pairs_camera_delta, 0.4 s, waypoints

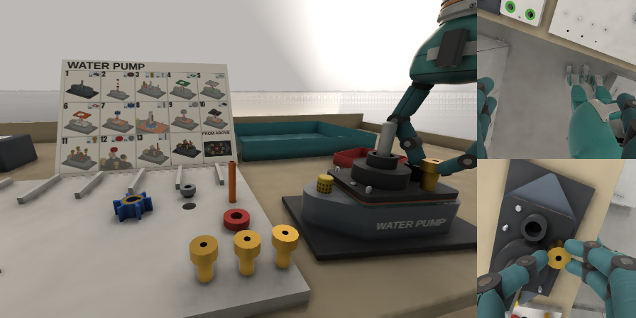R 241 -2 250, 1 95 31, 48 27 -84, 16, tips 0 -17 144, 12 16 146, -12 16 146. L -355 -194 -83, 0 95 31, 88 -15 46, 126, tips 0 75 145, 12 -74 147, -12 -74 147. Base. Head -29 18. Camera 188, 0 -95 -31

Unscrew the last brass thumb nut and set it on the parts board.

R: position x=+2 y=+0 z=+0 rotation rx=+0.1 ry=+27.7 rz=+8.7 grip=+5 thumb thumb_x=+0 thumb_y=-3 thumb_z=+0 index index_x=+0 index_y=+2 index_z=+0 middle middle_x=+0 middle_y=+2 middle_z=+0 | L: position x=+0 y=+0 z=+0 | base forward=+0 left=+0 turn_left=+0.0 | head pan=+0.2 tilt=-0.1
